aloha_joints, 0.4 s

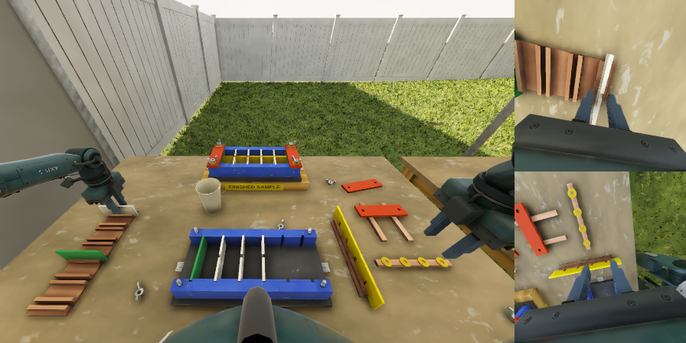R joints 133 93 -119 131 -83 101 -50, 298 -366 217, 1 0 -100, -100 0 -1, 36. L joints 89 55 -114 56 -76 70 88, 526 498 53, -1 0 -100, 100 -1 -1, 25. Torso joints 457. Base. Head 0 38. Camera 116 0 535, 79 0 -62, 0 -100 0
[1.561, 0.956, -1.987, 0.974, -1.328, 1.226, 1.539, 0.23, 2.322, 1.623, -2.086, 2.295, -1.445, 1.760, -0.872, 0.33, 0.457, 0.000, 0.000, 0.000, 0.000, 0.663]

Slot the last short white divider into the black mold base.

[1.561, 0.956, -1.987, 0.975, -1.328, 1.225, 1.539, 0.01, 2.322, 1.623, -2.086, 2.295, -1.445, 1.760, -0.872, 0.33, 0.457, 0.000, 0.000, 0.000, 0.000, 0.663]
